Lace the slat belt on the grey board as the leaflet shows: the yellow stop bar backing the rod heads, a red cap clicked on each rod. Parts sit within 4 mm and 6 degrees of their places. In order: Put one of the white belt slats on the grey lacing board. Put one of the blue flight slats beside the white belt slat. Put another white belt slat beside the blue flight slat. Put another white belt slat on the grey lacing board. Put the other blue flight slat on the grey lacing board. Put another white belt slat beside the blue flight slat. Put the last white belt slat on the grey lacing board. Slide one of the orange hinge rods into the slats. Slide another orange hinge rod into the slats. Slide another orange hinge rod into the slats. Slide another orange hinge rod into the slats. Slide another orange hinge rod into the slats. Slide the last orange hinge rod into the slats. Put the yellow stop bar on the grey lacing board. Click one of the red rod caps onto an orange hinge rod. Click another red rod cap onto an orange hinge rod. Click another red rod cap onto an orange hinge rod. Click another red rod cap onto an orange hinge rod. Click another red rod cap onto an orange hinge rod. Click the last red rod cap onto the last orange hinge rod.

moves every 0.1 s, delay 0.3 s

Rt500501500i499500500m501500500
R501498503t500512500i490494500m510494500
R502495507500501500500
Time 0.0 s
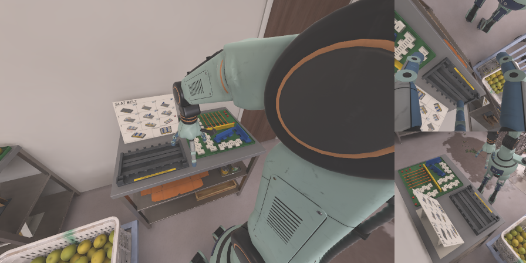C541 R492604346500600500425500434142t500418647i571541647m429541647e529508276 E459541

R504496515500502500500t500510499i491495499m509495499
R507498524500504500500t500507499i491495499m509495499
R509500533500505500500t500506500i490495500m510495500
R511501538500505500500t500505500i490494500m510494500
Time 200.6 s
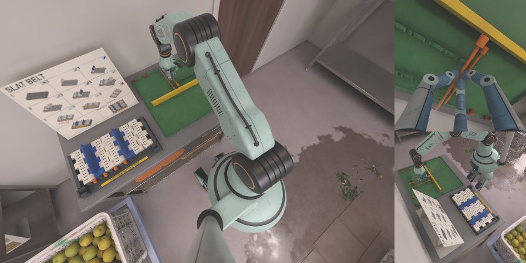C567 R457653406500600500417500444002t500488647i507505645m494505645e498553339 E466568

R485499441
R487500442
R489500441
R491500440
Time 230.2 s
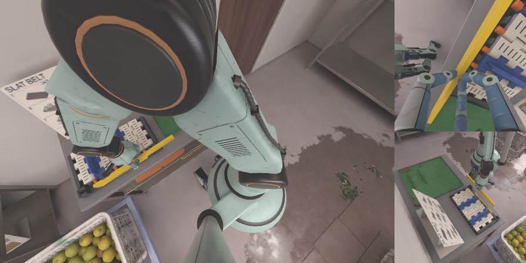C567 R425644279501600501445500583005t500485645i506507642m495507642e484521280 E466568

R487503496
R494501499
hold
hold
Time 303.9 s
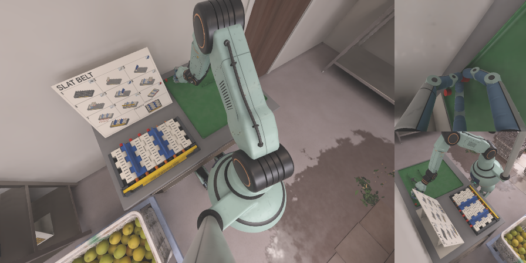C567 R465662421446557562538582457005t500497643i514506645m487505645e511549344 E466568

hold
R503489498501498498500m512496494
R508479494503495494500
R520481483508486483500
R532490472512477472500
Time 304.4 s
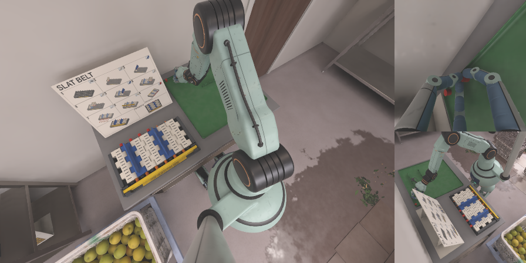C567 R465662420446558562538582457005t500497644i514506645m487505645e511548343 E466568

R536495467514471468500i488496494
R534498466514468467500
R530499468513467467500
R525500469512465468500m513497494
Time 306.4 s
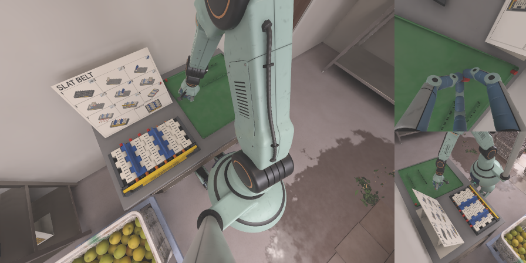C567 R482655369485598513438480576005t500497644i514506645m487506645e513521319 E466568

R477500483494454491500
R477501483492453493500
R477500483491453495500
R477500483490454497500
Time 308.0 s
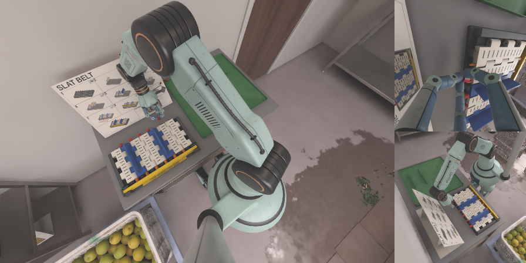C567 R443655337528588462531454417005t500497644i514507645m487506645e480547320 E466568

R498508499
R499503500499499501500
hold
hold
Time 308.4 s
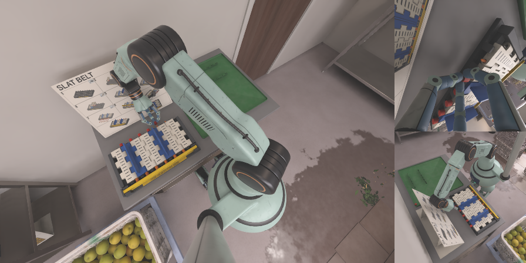C567 R440660335532585458549447430005t500497644i514507645m487506645e476554321 E466568

hold
hold
R503499496501501500500
R505499493t500502499
R505499492501500501500
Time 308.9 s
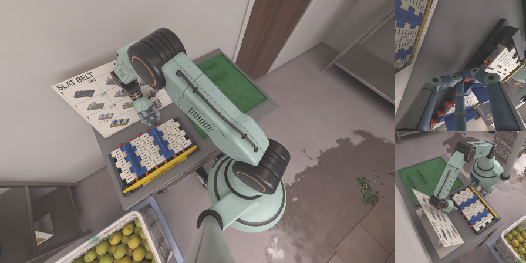C567 R440660335531585458550447431005t500497644i514507645m487506645e476555321 E466568

R505500492
R505500492
R504499493
R503500496
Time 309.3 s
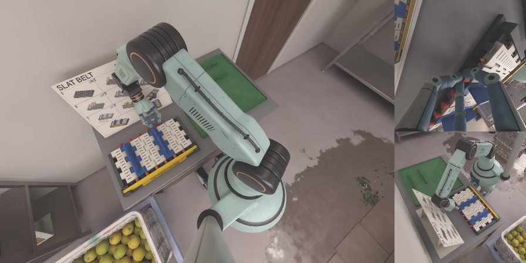C567 R443660331530586459550449430005t500497644i514507645m487506645e478551319 E466568

Rm513499494
R502501497
hold
hold
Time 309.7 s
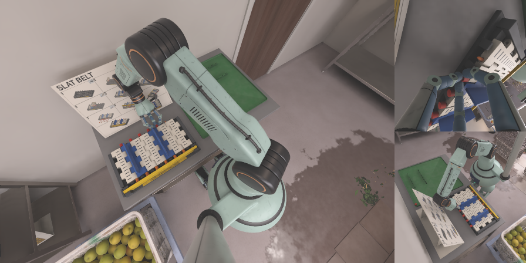C567 R443660330530586459550449430005t500496644i514506645m488504644e478549318 E466568

R500501500
R498501503
R497501505
R496501506i486497493m514498493
hold
Ri486495493m515497493
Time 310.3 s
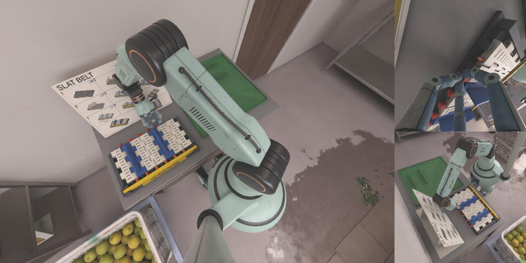C567 R443660331530586459550449430005t500497644i513507645m487506645e478551319 E466568

Rt500504497i489493494m512493494
hold
Rt500503498
R500500499t500501499
R502500497i488494493m513494493
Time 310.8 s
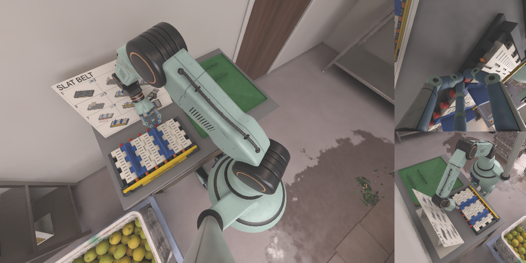C567 R442660332531586458550448430004t500500642i514508645m487507645e477551320 E466568

Rm513495493
R501500499i488496494m512496494
hold
Rm513497494
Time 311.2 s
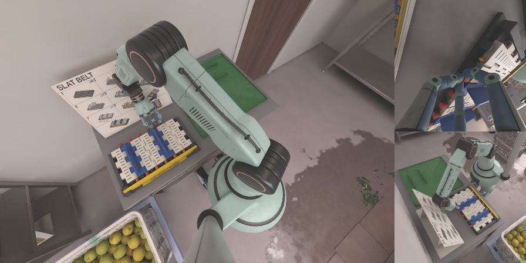C567 R443660331530586459550449430004t500498643i514506645m487505645e478550319 E466568

Rt500502499i491497496m510498495
Rt500501500i497499499m503499499
Rt500499500i501500500m499500500
R499500501t500497500i503501500m497501500
R499499500t500494500i504502500m495503500
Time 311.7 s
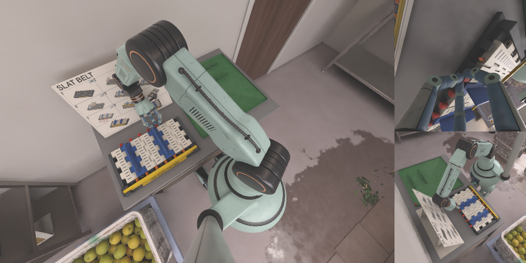C567 R443660331530586459550449430005t500498643i514507645m487506645e478550319 E466568

R500494500t500483502i507505500m492505500
R501489501t500485503i505504501m493506501
R502486502t500489503i501502501m497504501
R502487502i498500501m502501501
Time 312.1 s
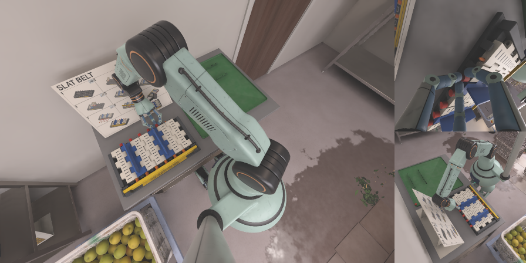C567 R443659331530586459550449430017t500491643i518509645m482508645e478550319 E466568

R501492501t500498501
hold
R500500500
hold
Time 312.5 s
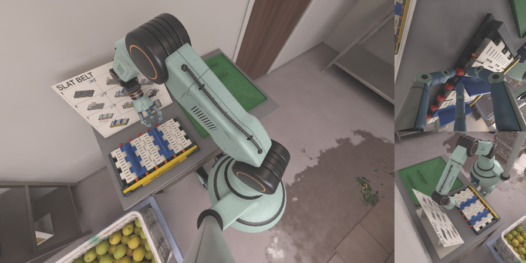C567 R443654332530586459550449430027t500480646i519511647m481511646e480547318 E466568

R500498500t500499500
R500492500
R500484500
R500476500
R500472500
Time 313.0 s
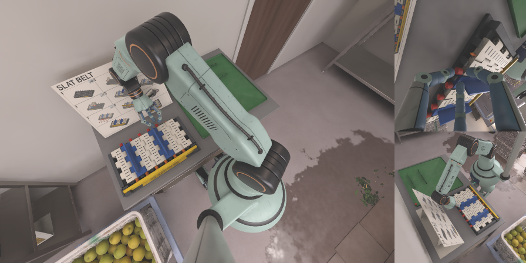C567 R443652332530586459550449430027t500479646i519511647m482511646e480546318 E466568

R500474500
R500480500
R500490500
R500497500
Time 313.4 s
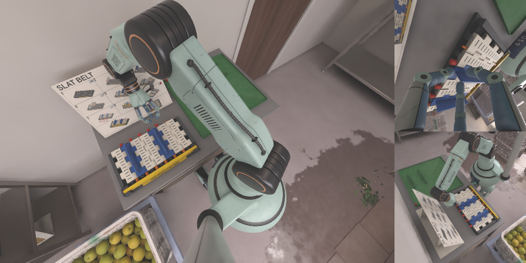C567 R443641332530586459550449430027t500478646i519511647m482511646e483540316 E466568

hold
hold
hold
B499505500
B499513499
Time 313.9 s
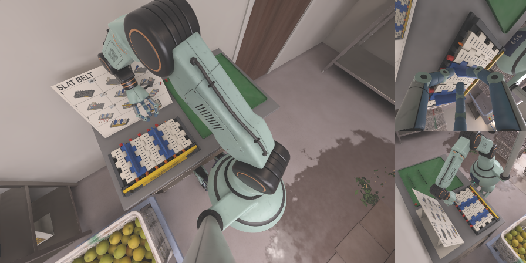C567 R443639332530586459550449430027t500478646i519511647m482511646e484539315 E466568

B499521498
B500525498
B500525498
B499521499
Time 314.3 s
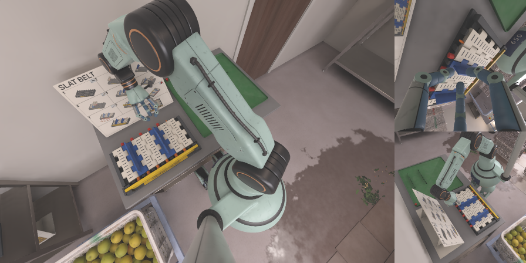C567 R443639332530586459550449430027t500478646i519511647m482511646e483539315 E466568

B499513499
hold
hold
hold
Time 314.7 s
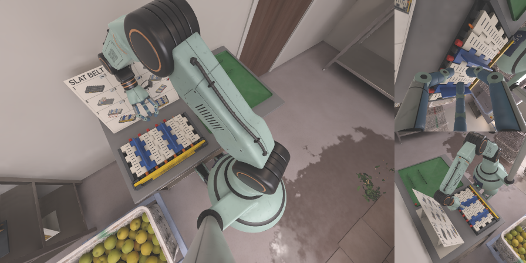C567 R444639332531586459550449430027t500478646i519511647m482511646e484539316 E466568

hold
hold
hold
hold
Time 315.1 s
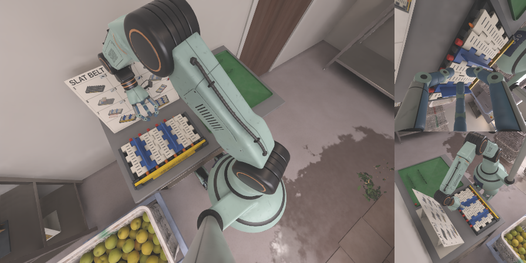C567 R443639332530586459550449430027t500478646i519511647m482511646e484539315 E466568

R501487501t500501500i498499500m501499500
R503474504502503500500t500504498i494496497m506496497
R512467516507511498500t500501500i497499499m502498499
R524468530511521497500t500505498i494496497m506496497
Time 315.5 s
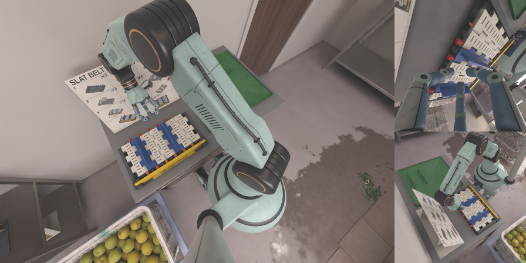C567 R444636332531586459550449430027t500479646i518511647m482511646e485538315 E466568

R532481542514529496500t500500501i500500501m500500501
R537493549517535496500t500504499i495497498m505497498
R539499551517537497500t500497501i503502502m497502502
R538499551515538499500t500498501i504502502
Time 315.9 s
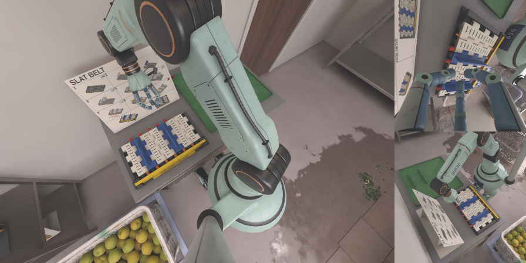C567 R452625344522591465525459412016t500483645i513507644m487507644e495528315 E466568

R536500552514538500500
R535500554513538501500
R530500555510537502500
R523500558509536503500
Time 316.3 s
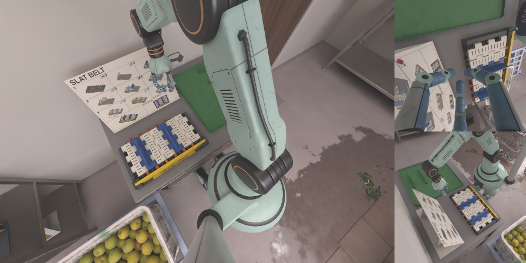C567 R468625367507597478470481407021t500480646i516509646m484509646e507523318 E466568

R510500561507532504500
R497501561506526504500
R479504556504515502500
R465510548502506501500
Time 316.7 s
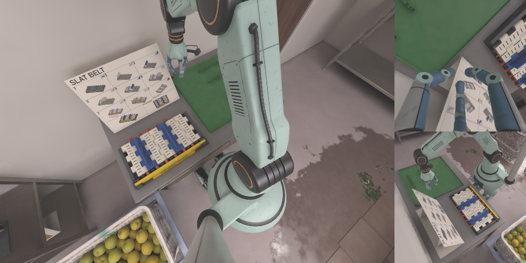C567 R477624396493599491423489437022t500480646i517509647m484509646e513527327 E466568

R462526539
R468542530
R478553519
R486557510
